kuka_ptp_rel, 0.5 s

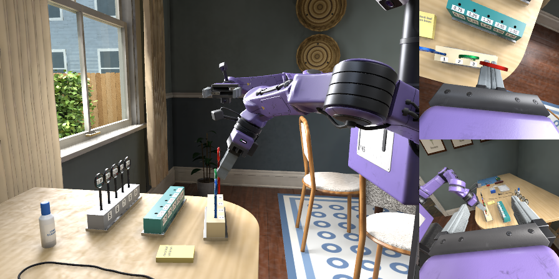R joints 147 64 30 91 40 -74 107, 545 -246 312, 23 97 -7, 97 -23 -1, 94. L joints 113 27 75 105 53 91 55, 538 42 117, 48 2 -88, 3 -100 -1, 4. Torso joints 629. Camera 540 876 364, 4 -98 -19, -100 -4 0

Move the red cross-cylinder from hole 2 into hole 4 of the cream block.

R: PTP_REL {A1 -0.04, A2 0.01, A3 0.00, A4 -0.06, A5 0.03, A6 -0.06, A7 0.01}
L: PTP_REL {A1 -0.86, A2 -0.47, A3 -0.38, A4 -0.92, A5 -0.42, A6 -0.81, A7 0.15}
L: GRIP(0.0)
